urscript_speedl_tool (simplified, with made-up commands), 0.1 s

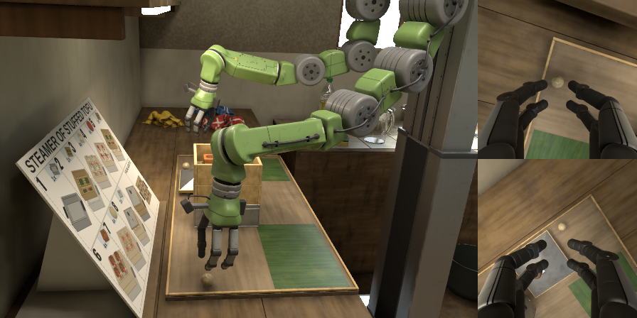R -127 408 1429, -23 96 13, 46 -1 89, 32, tips 18 -24 147, 18 24 147, -18 24 147, -18 -23 146. L -32 510 791, -13 99 -6, -37 0 93, 31, tips 18 24 147, 18 -24 147, -18 -23 147, -18 23 147. Base. Camera 1369, 1 34 94, 100 -4 0

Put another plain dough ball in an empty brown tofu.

right: speedl(in_tool([0.073, 0.075, 0.062, 0.19, 0.05, -0.66]), a=5)
right: rq_move(190)
right: set_thumb([0.000, 0.000, 0.000])
right: set_index([0.000, 0.000, 0.000])
right: set_middle([0.000, 0.000, 0.000])
right: set_ring([0.000, 0.000, 0.000])
left: speedl(in_tool([0.000, 0.000, 0.000, 0.00, 0.00, 0.00]), a=5)
left: rq_move(191)
left: set_thumb([0.000, 0.000, 0.000])
left: set_index([0.000, 0.000, 0.000])
left: set_middle([0.000, 0.000, 0.000])
left: set_ring([0.000, 0.000, 0.000])
set_base([0.000, 0.000, 0.00])
